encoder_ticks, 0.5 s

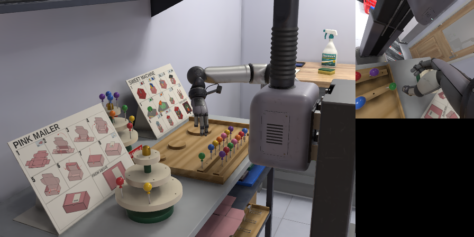R joints 94 76 88 113 -51 -86 -83, 358 -193 178, 0 1 -100, -48 88 1, 38, tips 13 14 105, 20 65 105, 5 64 105, -8 34 55. Torso joints 826. Base. Camera -163 1025 676, 43 -84 -32, -90 -44 -3
3119,2917,3052,3335,1464,1069,1106,38,13,14,105,20,65,105,5,64,105,-8,34,55,826,0,0,2048

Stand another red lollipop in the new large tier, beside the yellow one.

3081,3010,2990,3342,1373,901,736,38,13,14,105,20,65,105,5,65,105,-8,34,56,826,0,0,2048
